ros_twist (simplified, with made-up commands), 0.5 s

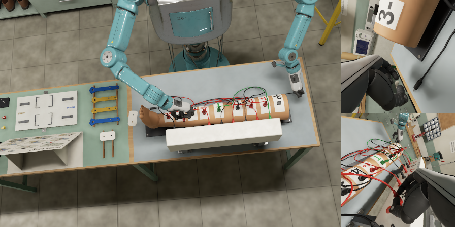R 577 -88 253, 38 0 -93, 0 100 0, 1, tips 17 35 107, 18 57 108, 7 44 65. L 431 495 61, 2 45 -89, -100 2 -1, 8, tips 17 -30 106, 18 -64 108, 6 -43 74. Base. Camera 1070 14 1808, -32 -10 -94, 8 99 -13

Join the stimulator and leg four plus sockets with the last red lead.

right_twist: {linear: {x: 0.008, y: -0.008, z: -0.091}, angular: {x: 0.01, y: 0.06, z: 0.03}}
right_gripper: {position: 0.000}
right_thumb: {thumb_x: 0.000, thumb_y: 0.000, thumb_z: 0.000}
right_index: {index_x: 0.000, index_y: 0.000, index_z: 0.000}
right_middle: {middle_x: 0.000, middle_y: 0.000, middle_z: 0.000}
left_twist: {linear: {x: 0.000, y: 0.000, z: 0.000}, angular: {x: 0.00, y: 0.00, z: 0.00}}
left_gripper: {position: 0.008}
left_thumb: {thumb_x: 0.000, thumb_y: 0.000, thumb_z: 0.000}
left_index: {index_x: 0.000, index_y: 0.000, index_z: 0.000}
left_middle: {middle_x: 0.000, middle_y: 0.000, middle_z: 0.000}
cmd_vel: {linear: {x: 0.000, y: 0.000}, angular: {z: 0.000}}
